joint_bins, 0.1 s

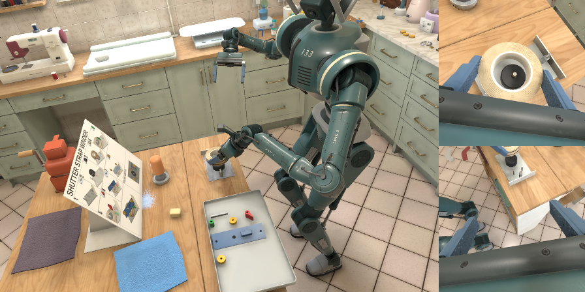R joints -3 58 20 131 -79 82 -40, 353 -244 229, 29 68 -68, 95 -29 11, 110. L joints 38 43 -59 118 33 -54 -152, 477 70 84, 58 -48 -66, -64 -77 -1, 90. Torso joints 420. Base. Camera 548 1052 880, -7 -79 -61, -98 18 -13

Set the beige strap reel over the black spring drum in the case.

128 128 128 128 128 128 128 255 126 126 126 124 125 133 127 186 128 128 128 128
